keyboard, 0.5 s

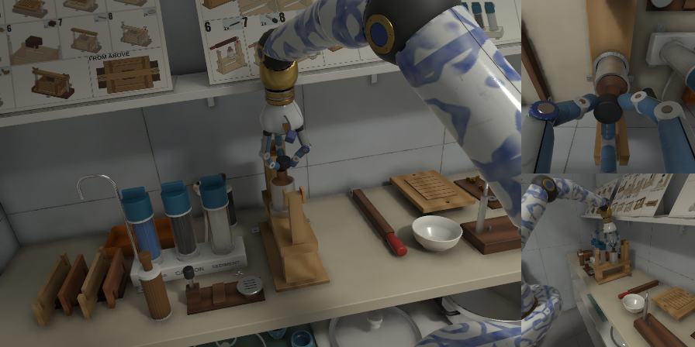R 15 340 779, -3 98 21, -93 -10 36, 27, tips 0 -22 146, 19 11 145, -18 11 145. Camera 585, -5 43 90, 99 11 0

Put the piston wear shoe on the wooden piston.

> a5 f2 w3 x15 thumb 0 -3 1 index 5 2 3 middle -5 3 3
